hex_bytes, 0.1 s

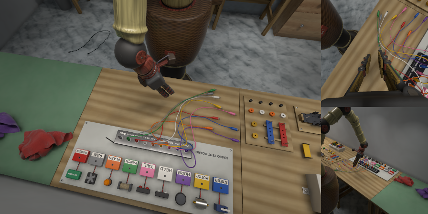R 19 542 333, 36 92 16, 40 0 -92, 24. Base. Camera 680, -1 91 42, 100 1 0

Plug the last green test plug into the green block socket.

87882E84A8B67B4634D1C800800800
